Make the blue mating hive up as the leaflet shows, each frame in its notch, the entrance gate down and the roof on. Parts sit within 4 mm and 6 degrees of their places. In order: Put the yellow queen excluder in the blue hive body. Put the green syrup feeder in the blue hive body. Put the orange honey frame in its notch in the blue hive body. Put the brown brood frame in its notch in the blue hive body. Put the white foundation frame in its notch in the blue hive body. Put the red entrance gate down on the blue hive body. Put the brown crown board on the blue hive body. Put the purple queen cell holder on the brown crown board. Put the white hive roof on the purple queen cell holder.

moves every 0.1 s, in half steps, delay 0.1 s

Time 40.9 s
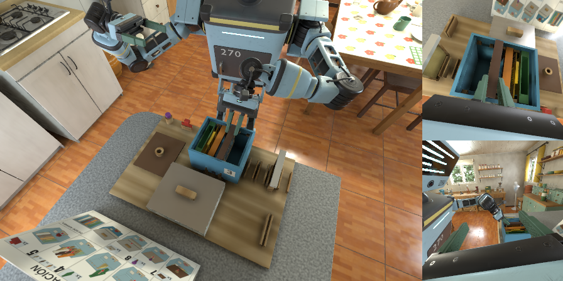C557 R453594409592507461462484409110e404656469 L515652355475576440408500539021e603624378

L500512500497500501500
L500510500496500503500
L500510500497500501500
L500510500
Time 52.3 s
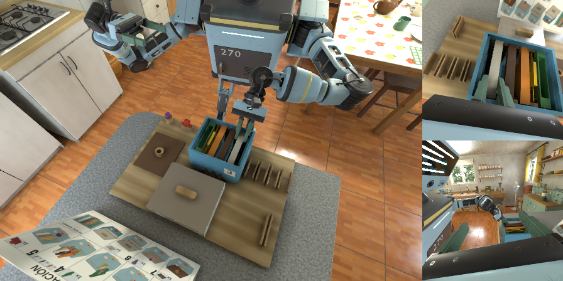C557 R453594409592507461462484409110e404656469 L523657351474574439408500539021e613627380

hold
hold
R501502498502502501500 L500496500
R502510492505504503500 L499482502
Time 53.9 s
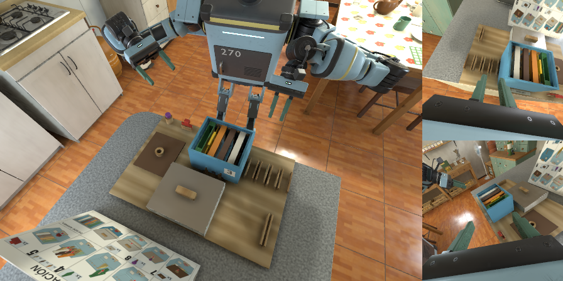C557 R456623394564550441428511431079e398647477 L551637360473574438408500539026e639618389

R495548493525522512495 L502500501
R495548497523522511500 L500500500
R495546502523522513495
R493544505524522514500
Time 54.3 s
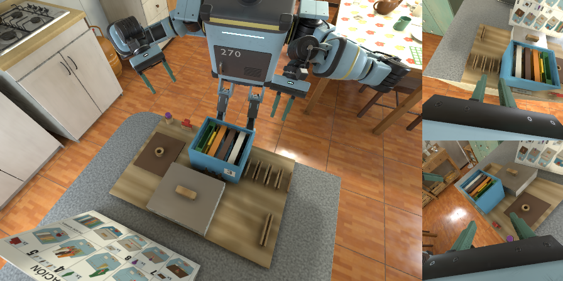C557 R455633393548566442417515447069e397644476 L552637360474574439408500539026e641618391

R494542508525522512495
R495542511525522512500
R495540515523522511495
R496538518523520511500
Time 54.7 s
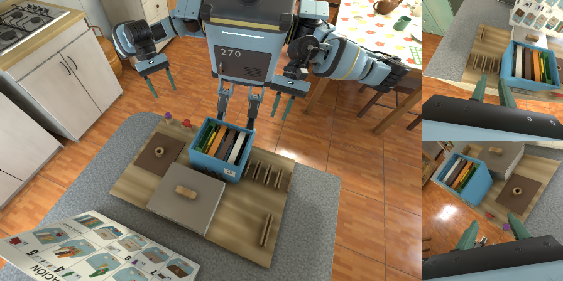C557 R453643395532580450408515465059e397642473 L552637360474574439408500539026e641618391

R497536521525520512495
R496534522525522512500
R497532525525522512495
R499528530523522511500e505484480
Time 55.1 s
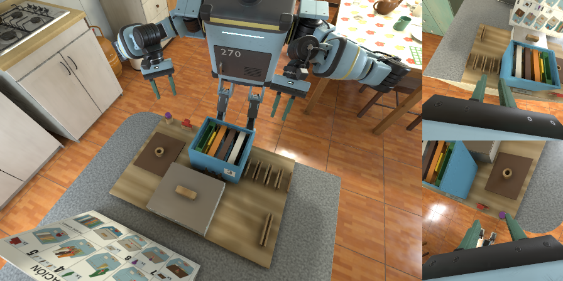C557 R452651400517591462402511483049e399641469 L552637360474574439408500539026e641618391

R498526532523522513495e500474487
R498524532525522512500e499470484
R500520531523520511500e502472483
R501514525518514509500e502480487
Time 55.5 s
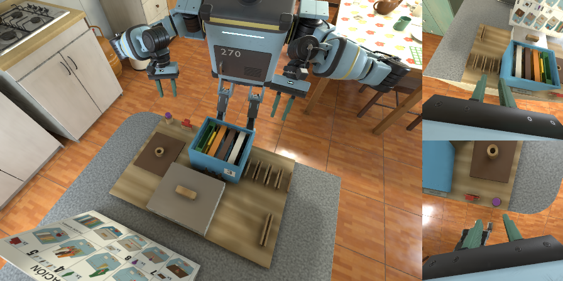C557 R452656406505597475400505499044e399637465 L552637360474574439408500539026e641618391

R501506516511508505500e502486492
R501504507505504503500e500494496
R501500503502502501497
R500500500500500500497
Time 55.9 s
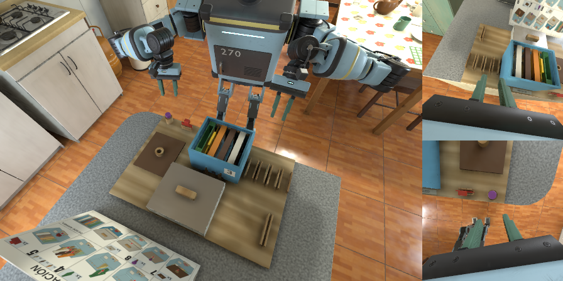C557 R452658410499599484400500507044e399633463 L552638360474574439408500539026e641618391

hold
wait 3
B502503497
B504508494
B507513490
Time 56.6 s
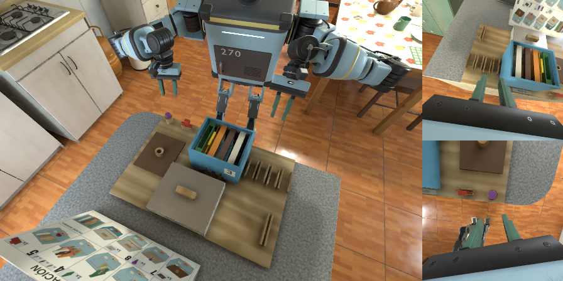C557 R452658410499599484400500507041e399633463 L552637360474574439408500539026e641618390

B509517486
B512521483
B514525480
B516529477
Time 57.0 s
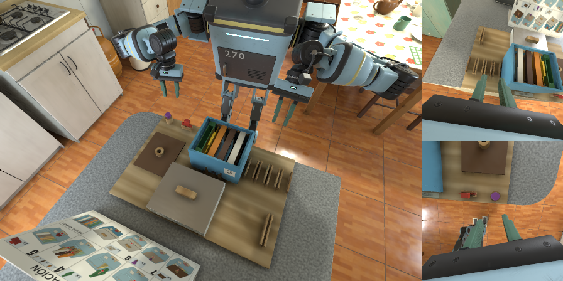C557 R455658408498599484401500511041e404633463 L553637353471574440410500543026e642618380

B518531474
B519533473
B520535472
B520536471
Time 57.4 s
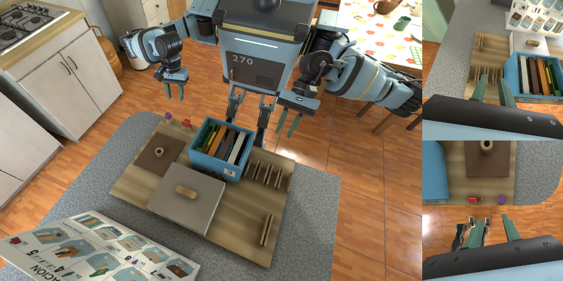C557 R460658403497599484402500518041e413633462 L553637341467574442413500550026e645618361

B520536470
B520536471
B520535472
B519534472
